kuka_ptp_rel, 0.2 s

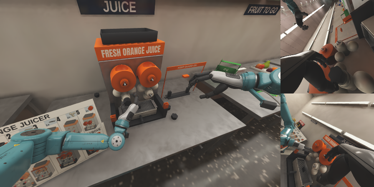R joints 78 75 -63 106 138 -42 -54, 505 -227 342, 26 51 -82, 37 73 58, 57, tips 16 11 124, 24 82 125, 6 83 125. L joints 60 32 -94 109 -64 -76 46, 557 91 226, 94 34 0, -29 78 -56, 62, tips 15 -6 124, 24 -83 125, 7 -84 126. Torso joints 279. Base. Head 3 39. Camera 165 5 594, 77 4 -63, 5 -100 0

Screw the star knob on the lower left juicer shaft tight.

R: PTP_REL {A1 0.03, A2 -0.09, A3 -0.03, A4 -0.08, A5 -0.07, A6 -0.02, A7 0.05}
R: GRIP(57.1)
L: PTP_REL {A1 0.37, A2 -2.11, A3 1.36, A4 -0.81, A5 0.33, A6 -0.25, A7 -0.44}
L: GRIP(47.0)
L: SET_thumb({thumb_x 0.5, thumb_y -1.5, thumb_z -0.1})
